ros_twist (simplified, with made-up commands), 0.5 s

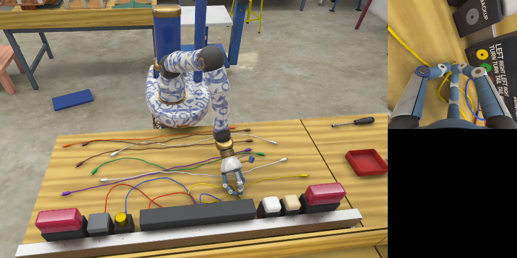R 599 233 16, 81 18 -56, 46 -79 41, 4, tips 0 -11 146, 5 3 143, -9 11 145. Base. Camera 1132 -43 962, -69 11 -72, 13 99 2

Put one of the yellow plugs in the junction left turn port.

twist: {linear: {x: -0.001, y: 0.001, z: 0.039}, angular: {x: 0.00, y: 0.00, z: 0.00}}
gripper: {position: 0.000}
thumb: {thumb_x: 0.000, thumb_y: 0.000, thumb_z: 0.000}
index: {index_x: 0.001, index_y: 0.002, index_z: 0.002}
middle: {middle_x: 0.000, middle_y: 0.000, middle_z: 0.000}
cmd_vel: {linear: {x: 0.000, y: 0.000}, angular: {z: 0.000}}
